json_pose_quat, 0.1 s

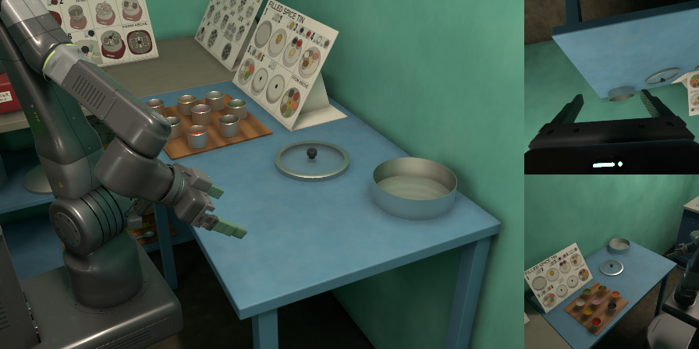R 262 -177 148, 75 -1 -66, 13 98 13, 106. Base. Camera -105 -955 743, 42 74 -52, 86 -51 -4
{"arm": {"position": [0.262, -0.177, 0.148], "rotation": [0.412, 0.084, 0.907, 0.033], "gripper": 0.106}, "base": [0.000, 0.000, 0.000]}

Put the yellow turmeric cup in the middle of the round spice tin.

{"arm": {"position": [0.275, -0.151, 0.146], "rotation": [0.385, 0.015, 0.920, 0.066], "gripper": 0.103}}
